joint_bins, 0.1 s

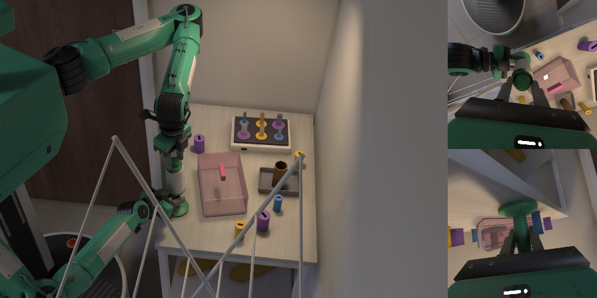R joints 59 4 -101 94 -156 23 -142, 417 287 54, 12 87 -48, -99 14 0, 29. L joints 100 67 -102 133 91 -85 59, 416 283 228, 1 0 -100, 12 99 0, 41. Torso joints 659. Base. Camera 1033 -545 1334, -33 61 -72, 86 51 3

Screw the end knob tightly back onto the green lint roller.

128 128 128 128 128 128 128 2 127 128 130 128 128 126 171 95 128 128 128 128
